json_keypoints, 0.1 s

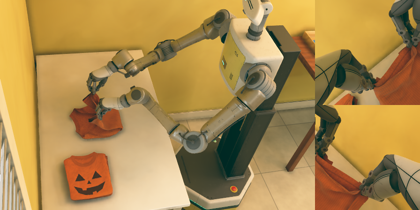R 781 -110 931, 33 10 -94, 89 29 34, 0, tips 18 46 135, 26 52 135, 5 54 137, -11 52 131. L 761 47 927, 34 -5 -94, -93 13 -34, 0, tips 18 -49 135, 27 -56 136, 8 -49 134, -11 -51 132. Base. Camera 932 1303 2365, -23 -65 -72, -97 21 12
{"right": {"points": [742.1, -122.6, 1043.6, 772.1, -113.2, 927.3, 790.0, -107.4, 934.1], "thumb": [17.7, 45.7, 134.6], "index": [25.6, 52.2, 135.1], "middle": [5.4, 53.8, 136.7], "ring": [-11.2, 51.7, 131.2]}, "left": {"points": [720.2, 53.0, 1039.4, 751.5, 48.5, 923.2, 770.1, 46.0, 930.0], "thumb": [18.1, -48.5, 134.9], "index": [27.2, -55.7, 136.2], "middle": [7.6, -49.4, 133.7], "ring": [-11.0, -51.1, 131.7]}, "base": [0.0, 0.0, 0.000]}

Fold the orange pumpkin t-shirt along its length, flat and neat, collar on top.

{"right": {"points": [706.9, -127.2, 1061.4, 740.4, -116.6, 946.2, 758.1, -111.1, 953.6], "thumb": [22.7, 83.6, 113.6], "index": [18.8, 31.6, 124.5], "middle": [5.2, 39.8, 128.5]}, "left": {"points": [684.2, 50.0, 1058.0, 719.1, 45.7, 942.8, 737.5, 43.1, 950.2], "thumb": [23.6, -87.6, 113.3], "index": [18.5, -31.2, 123.9], "middle": [5.6, -42.2, 129.5], "ring": [-11.0, -51.5, 131.3]}, "base": [0.1, 0.0, 0.000]}
